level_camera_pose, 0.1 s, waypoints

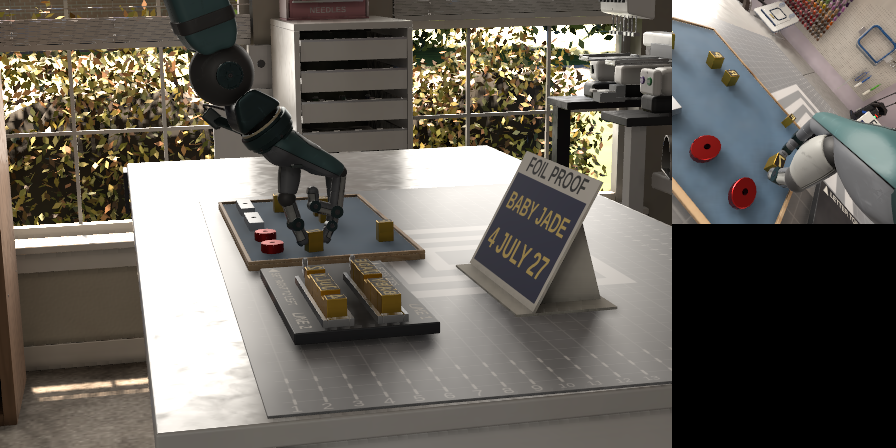R -33 315 1365, 1 100 0, 94 -1 35, 6, tips 15 32 124, 15 61 125, 7 44 64. Base. Camera 348, 0 22 98, 100 2 0
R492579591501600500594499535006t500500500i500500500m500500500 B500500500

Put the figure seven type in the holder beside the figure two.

R492575591501600500594499535000t502513496i502487496m500501499
